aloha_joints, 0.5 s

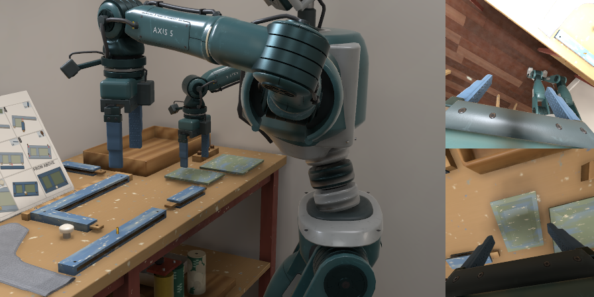R joints 90 90 -110 116 -99 72 -132, 332 -424 64, 0 0 -100, -35 -94 0, 110. L joints 12 109 6 122 115 -95 32, 310 379 303, 0 0 -100, 0 -100 0, 110. Torso joints 418. Base. Camera 32 1378 583, 12 -96 -26, -99 -12 1
[0.209, 1.894, 0.103, 2.129, 2.010, -1.663, 0.561, 1.00, 1.574, 1.565, -1.920, 2.027, -1.733, 1.262, -2.299, 1.00, 0.418, 0.000, 0.000, 0.000]

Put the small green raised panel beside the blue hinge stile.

[0.209, 1.894, 0.103, 2.129, 2.010, -1.663, 0.561, 1.00, 1.483, 1.508, -1.971, 1.963, -1.774, 1.125, -2.285, 1.00, 0.418, 0.000, 0.000, 0.000]
